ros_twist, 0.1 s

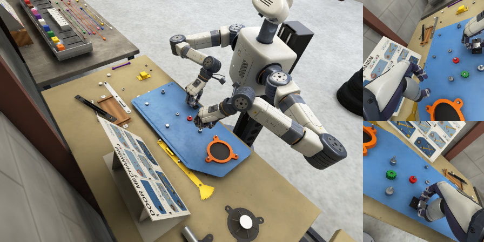R 388 59 52, 0 1 -100, 92 39 0, 21, tips 15 29 124, 24 64 125, 6 65 125, -10 43 56, -22 41 51. L 419 300 164, 0 0 -100, -91 42 0, 27, tips 15 -26 124, 24 -67 126, 6 -67 125, -10 -40 66, -21 -39 59. Base. Camera 685 777 826, -20 -60 -77, -97 24 6

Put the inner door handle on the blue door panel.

right_twist: {linear: {x: 0.000, y: 0.000, z: -0.028}, angular: {x: 0.00, y: 0.00, z: 0.00}}
right_gripper: {position: 0.006}
right_thumb: {thumb_x: 0.000, thumb_y: 0.000, thumb_z: 0.000}
right_index: {index_x: 0.000, index_y: 0.000, index_z: 0.000}
right_middle: {middle_x: 0.000, middle_y: 0.000, middle_z: 0.000}
right_ring: {ring_x: 0.000, ring_y: 0.000, ring_z: 0.000}
right_little: {little_x: 0.000, little_y: 0.000, little_z: 0.000}
left_twist: {linear: {x: 0.000, y: 0.000, z: 0.000}, angular: {x: 0.00, y: 0.00, z: 0.00}}
left_gripper: {position: 0.027}
left_thumb: {thumb_x: 0.000, thumb_y: 0.000, thumb_z: 0.000}
left_index: {index_x: 0.000, index_y: 0.000, index_z: 0.000}
left_middle: {middle_x: 0.000, middle_y: 0.000, middle_z: 0.000}
left_ring: {ring_x: 0.000, ring_y: 0.000, ring_z: 0.000}
left_little: {little_x: 0.000, little_y: 0.000, little_z: 0.000}
cmd_vel: {linear: {x: 0.000, y: 0.000}, angular: {z: 0.00}}
